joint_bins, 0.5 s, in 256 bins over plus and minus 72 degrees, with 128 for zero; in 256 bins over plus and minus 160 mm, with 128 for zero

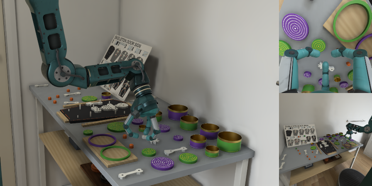R joints -4 2 91 -39 -85 -102, 409 -47 52, -1 -1 -100, -29 96 0, 33, tips 0 -24 136, 22 12 136, -21 12 136. Torso joints 788. Base. Camera -103 -1114 593, 40 87 -30, 91 -41 4

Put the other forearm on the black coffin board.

112 142 104 132 153 113 55 128 128 128 128 128 128 128 128 128 128 128 128 128
